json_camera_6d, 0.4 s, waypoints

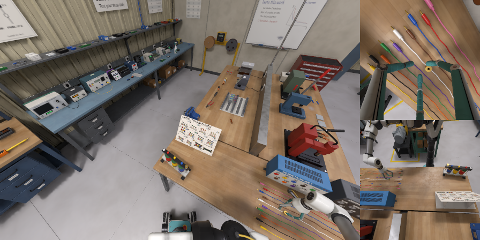R 743 634 854, 0 69 73, 99 12 -12, 40, tips 0 -26 200, 23 13 200, -23 13 200. Base. Camera 1136, -1 -69 -73
{"arm": {"position": [0.743, 0.634, 0.854], "rotation": [0.171, -0.717, 0.676, 0.985, 0.124, -0.118], "gripper": 0.040, "thumb": [0.000, -0.026, 0.200], "index": [0.023, 0.013, 0.200], "middle": [-0.023, 0.013, 0.200]}, "base": [0.000, 0.000, 0.000]}

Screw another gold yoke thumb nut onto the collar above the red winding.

{"arm": {"position": [0.786, 0.665, 0.863], "rotation": [-0.017, -0.727, 0.687, 1.000, -0.019, 0.005], "gripper": 0.040, "thumb": [0.000, -0.026, 0.200], "index": [0.023, 0.013, 0.200], "middle": [-0.022, 0.013, 0.200]}, "base": [0.000, 0.000, 0.000]}
